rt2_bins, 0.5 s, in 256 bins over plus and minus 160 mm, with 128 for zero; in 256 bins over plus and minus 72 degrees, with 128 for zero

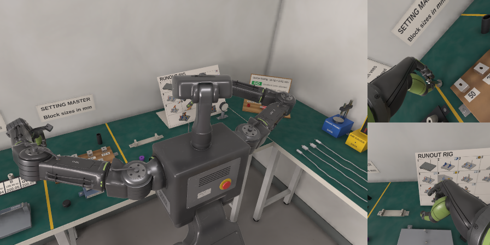R 501 -227 202, 17 62 -76, 96 -27 0, 33, tips 15 14 124, 15 80 126, 6 43 74, -10 40 66, -21 39 59. L 607 488 84, 0 0 -100, -97 26 0, 11, tips 15 -30 124, 24 -54 126, 6 -59 125, -10 -40 66, -22 -39 59. Base. Camera -508 375 882, 71 -41 -57, -49 -87 2

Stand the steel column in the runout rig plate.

0 128 128 128 128 128 128 168 128 128 128 128 128 128 128 128 128 128 128 128 128 128 128 128 129 161 128 128 128 255 128 118 125 127 129 126 127 132 126 128 128 124 129 128 126 128 128 128
